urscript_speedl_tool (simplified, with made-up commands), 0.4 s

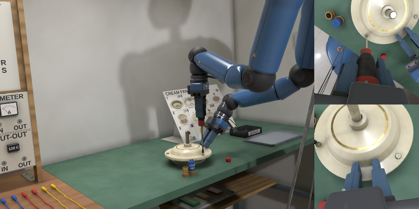R 179 374 1398, -60 74 -31, -46 0 89, 20. L 158 222 1291, 0 100 0, 40 0 92, 30. Base. Camera 438, -1 14 99, 100 6 0

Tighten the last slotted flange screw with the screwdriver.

right: speedl(in_tool([0.000, 0.000, 0.000, 0.00, 0.00, 0.00]), a=5)
right: rq_move(202)
left: speedl(in_tool([0.001, 0.000, 0.000, 0.00, 0.00, -0.13]), a=5)
left: rq_move(254)
set_base([0.000, 0.000, 0.000])
